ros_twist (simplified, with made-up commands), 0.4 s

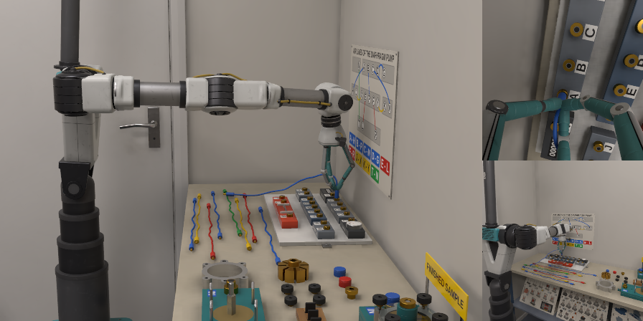R 799 -30 77, 12 10 -99, -93 35 -8, 0, tips 0 -6 197, 2 1 196, -4 4 200. Base. Camera 350 -1933 583, 8 97 -21, 100 -8 0

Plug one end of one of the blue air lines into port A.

twist: {linear: {x: 0.000, y: 0.000, z: -0.004}, angular: {x: 0.00, y: 0.00, z: 0.00}}
gripper: {position: 0.012}
thumb: {thumb_x: 0.000, thumb_y: -0.090, thumb_z: 0.035}
index: {index_x: 0.103, index_y: 0.060, index_z: 0.050}
middle: {middle_x: -0.118, middle_y: 0.068, middle_z: 0.057}
cmd_vel: {linear: {x: 0.000, y: 0.000}, angular: {z: 0.000}}
